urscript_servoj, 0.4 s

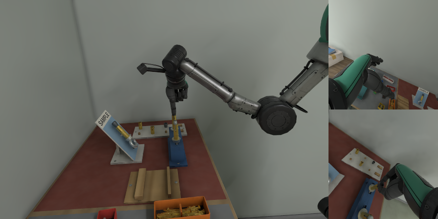R joints 33 8 13 97 -41 -115 61, 464 -446 152, 0 -1 -100, -13 -99 1, 4, tips 15 32 123, 16 57 127, 7 45 63, -10 43 56, -22 42 51. L joints 100 52 -38 131 71 -102 117, 394 117 569, 49 -63 -60, -82 -56 -8, 96, tips 15 12 123, 21 -106 124, 4 -106 125, -13 -107 122, -28 -104 102. Torso joints 308. Base. Camera 532 255 398, -4 -94 -33, -100 7 -7
servoj([0.5690, 0.1336, 0.2250, 1.6973, -0.7227, -2.0029, 1.0593]) # right
rq_move(243) # right
set_thumb([0.015, 0.032, 0.123]) # right
set_index([0.016, 0.057, 0.127]) # right
set_middle([0.007, 0.045, 0.063]) # right
set_ring([-0.010, 0.043, 0.056]) # right
set_little([-0.022, 0.042, 0.051]) # right
servoj([1.7375, 0.9159, -0.6557, 2.2840, 1.2337, -1.7782, 2.0411]) # left
rq_move(0) # left
set_thumb([0.015, 0.012, 0.123]) # left
set_index([0.021, -0.106, 0.124]) # left
set_middle([0.004, -0.106, 0.125]) # left
set_ring([-0.013, -0.107, 0.122]) # left
set_little([-0.028, -0.104, 0.102]) # left
set_torso([0.308])
set_base([0.000, 0.000, 0.0000])

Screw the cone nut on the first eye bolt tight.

servoj([0.5867, 0.1128, 0.2416, 1.6815, -0.7539, -2.0052, 1.0725]) # right
rq_move(255) # right
set_thumb([0.025, 0.072, 0.101]) # right
set_index([0.028, 0.006, 0.092]) # right
set_middle([0.007, 0.045, 0.064]) # right
servoj([1.7355, 0.9188, -0.6539, 2.2854, 1.2349, -1.7767, 2.0406]) # left
set_base([0.000, 0.000, 0.0002])
